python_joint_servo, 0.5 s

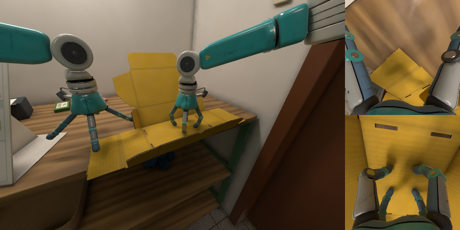R joints 77 40 -87 80 -92 70 82, 512 -173 865, 0 1 -100, -90 44 0, 64, tips 0 -38 123, 37 0 122, 0 40 123, -38 0 123. L joints 75 32 -77 79 81 -82 -105, 502 116 891, 0 2 -100, 97 23 0, 126, tips 0 105 99, 104 0 100, 0 -103 101, -103 0 102. Torso joints 480. Base. Head -16 28. Camera 163 -24 1102, 85 -24 -46, -27 -96 0
right.servo_j([1.347, 0.692, -1.524, 1.393, -1.607, 1.226, 1.428])
right.gripper.move(0.064)
right.move_thumb(0.000, -0.038, 0.123)
right.move_index(0.037, 0.000, 0.122)
right.move_middle(0.000, 0.040, 0.123)
right.move_ring(-0.038, 0.000, 0.123)
left.servo_j([1.316, 0.550, -1.336, 1.372, 1.414, -1.431, -1.832])
left.gripper.move(0.126)
left.move_thumb(0.000, 0.105, 0.099)
left.move_index(0.104, 0.000, 0.100)
left.move_middle(0.000, -0.103, 0.101)
left.move_ring(-0.103, 0.000, 0.102)
torso.move(0.480)
base.move(0.000, 0.000, 0.000)
head.move(-0.276, 0.485)

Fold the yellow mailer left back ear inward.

right.servo_j([1.323, 0.684, -1.533, 1.381, -1.614, 1.205, 1.418])
right.gripper.move(0.078)
right.move_thumb(0.000, -0.043, 0.124)
right.move_index(0.054, 0.000, 0.125)
right.move_middle(0.000, 0.049, 0.124)
right.move_ring(-0.041, 0.000, 0.124)
left.servo_j([1.356, 0.366, -1.319, 1.144, 1.420, -1.420, -1.911])
left.move_thumb(0.000, 0.106, 0.098)
left.move_index(0.105, 0.000, 0.098)
left.move_middle(0.000, -0.105, 0.098)
left.move_ring(-0.109, 0.000, 0.094)
